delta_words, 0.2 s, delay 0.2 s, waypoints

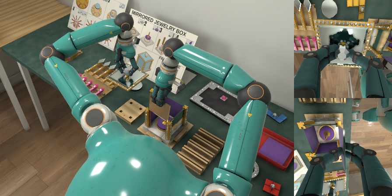R 48 799 797, -16 98 -6, -62 -15 -77, 0, tips 0 -7 144, 12 8 146, -12 8 146. L -89 804 984, 0 100 0, 76 0 -65, 22, tips 0 19 144, 12 -19 146, -12 -20 146. Base. Camera 1798, 0 70 71, 100 0 0

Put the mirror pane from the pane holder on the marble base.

R right 2 down 7 near 2t500527483i500478488m500476486 L up 1 ccw 1 close 14t500472486i500525489m500526488 B500500500
